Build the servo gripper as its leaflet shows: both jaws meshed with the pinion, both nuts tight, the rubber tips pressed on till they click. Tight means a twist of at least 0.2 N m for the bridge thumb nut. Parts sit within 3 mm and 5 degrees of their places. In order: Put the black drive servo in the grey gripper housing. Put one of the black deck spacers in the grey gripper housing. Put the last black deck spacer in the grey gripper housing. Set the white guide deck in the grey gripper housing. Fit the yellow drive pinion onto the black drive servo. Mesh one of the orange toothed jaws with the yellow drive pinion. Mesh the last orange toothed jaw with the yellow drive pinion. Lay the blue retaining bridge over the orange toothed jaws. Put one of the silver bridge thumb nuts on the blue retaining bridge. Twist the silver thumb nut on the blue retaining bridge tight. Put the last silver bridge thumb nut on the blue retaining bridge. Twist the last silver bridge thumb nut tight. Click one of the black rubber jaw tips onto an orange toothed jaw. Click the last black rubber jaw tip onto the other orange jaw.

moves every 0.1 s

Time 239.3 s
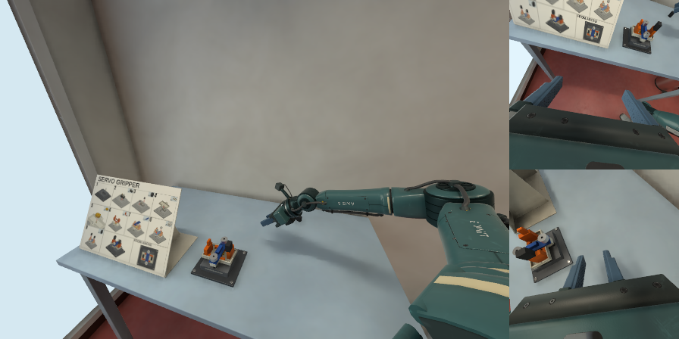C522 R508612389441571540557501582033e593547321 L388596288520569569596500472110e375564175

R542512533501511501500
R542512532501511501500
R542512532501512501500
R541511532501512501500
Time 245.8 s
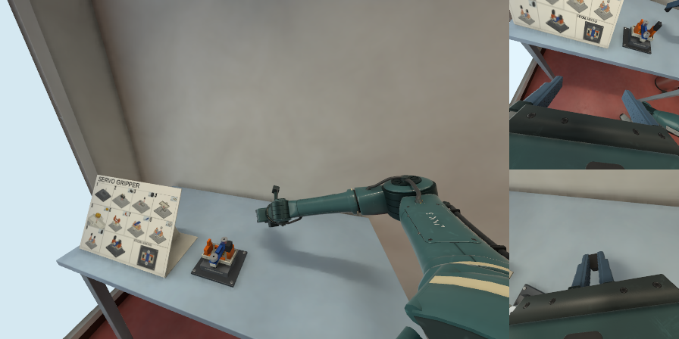C522 R505614398486567573598500519014e579548330 L388596288520569569596500472110e375564175

R458489475500514500500e460498517
R458489475500514500500e454499516
R458489475500514500500
R458489474500514500500
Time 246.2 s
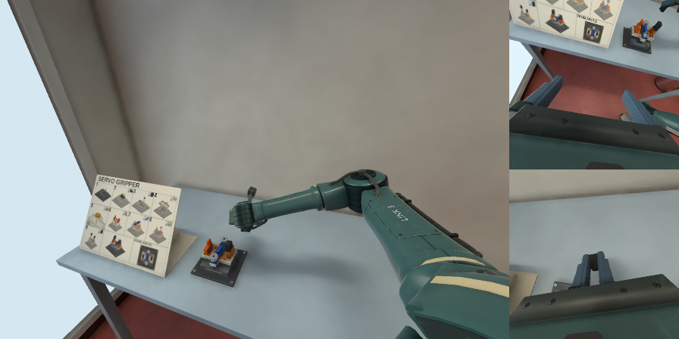C522 R486609386502567574600501497014e559548337 L388596288520569569596500472110e375564175

R458489474499513499500
R459489475500513499500
R460490475500512500500e446498498
R464492478500511500500
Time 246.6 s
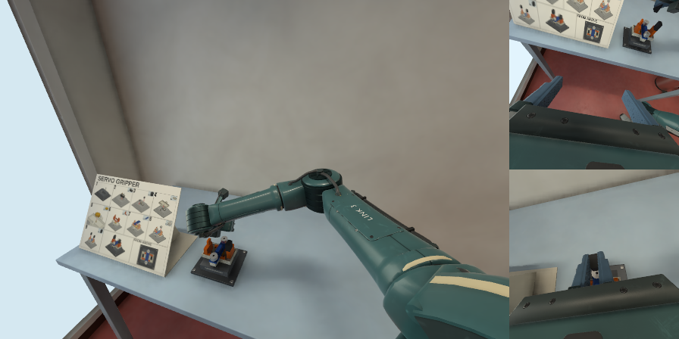C522 R468604375516567572598500478014e535547338 L388595288520569569596500472110e375564175

R469494481500509500500
R475498484500506500500
R480501488500504500500
R485504492
